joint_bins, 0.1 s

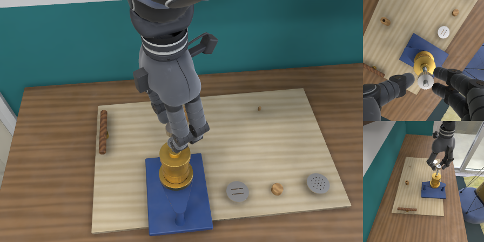R joints 141 16 -130 104 -57 41 -14, 742 -51 1065, 0 -2 -100, -99 -10 1, 31, tips 0 -27 177, 15 26 178, -15 26 178. Torso joints 548. Camera 424 88 1551, 53 -26 -81, -46 -89 -1

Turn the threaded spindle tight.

132 125 122 129 137 130 93 52 128 128 128 128 128 128 128 128 128 128
